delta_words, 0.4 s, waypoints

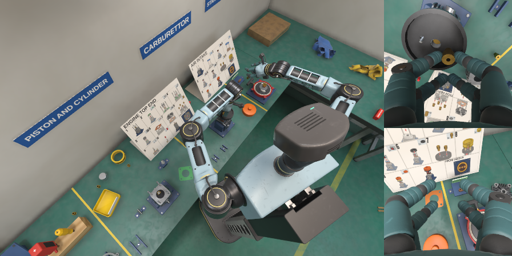R 354 892 828, -43 67 61, 82 0 57, 32, tips 19 -24 131, 19 24 131, -19 24 131, -19 -24 131. L 168 952 567, -12 99 3, -24 0 -97, 13, tips 18 15 131, 19 -15 131, -19 -7 128, -19 7 128. Base. Camera 1144, 0 90 44, 100 0 0

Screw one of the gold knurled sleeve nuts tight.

R right 0 open 1t500500500i500501500m500500500r500500500 L right 1 up 1 near 11 ccw 37 open 13t500507500i500494500m500488502r500512502 B500500500
